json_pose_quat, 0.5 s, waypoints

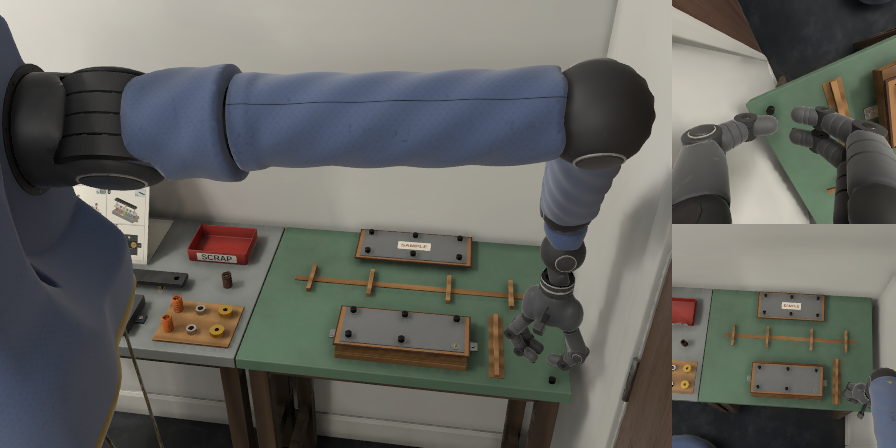R 308 -891 875, 0 -1 -100, 57 82 -1, 13, tips 0 -19 159, 15 17 160, -15 18 161. Base. Camera -705 -554 1909, 82 5 -57, 4 -100 -3
{"arm": {"position": [0.308, -0.891, 0.875], "rotation": [0.002, 0.297, 0.955, -0.004], "gripper": 0.013, "thumb": [0.000, -0.019, 0.159], "index": [0.015, 0.017, 0.160], "middle": [-0.015, 0.018, 0.161]}, "base": [0.000, 0.000, 0.000]}

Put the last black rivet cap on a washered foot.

{"arm": {"position": [0.294, -0.910, 0.876], "rotation": [0.004, 0.319, 0.948, 0.003], "gripper": 0.014, "thumb": [0.000, -0.018, 0.159], "index": [0.015, 0.016, 0.160]}}
